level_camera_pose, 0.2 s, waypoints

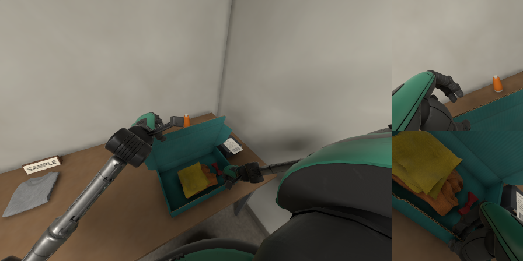R 165 640 319, 7 99 -12, -47 14 87, 0, tips 16 39 124, 22 52 125, 5 52 125, -12 51 122, -27 48 109. L -124 315 350, 17 86 48, 42 38 -82, 39, tips 15 -20 124, 24 -75 126, 6 -74 125, -10 -41 66, -21 -39 59. Base. Head -26 41. Camera 688, 0 66 75, 100 0 0
R541660330507599488453514587000t500500500i500500500m500500500r500500500l500500500 L469579338517586548542538418039t500500500i500500500m500500500r500500500l500500500 B500500500 E500500

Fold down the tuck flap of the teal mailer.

Rt503520491i499492497m500496498r500497498l502499500 L471582339517586548542537418040t501500500
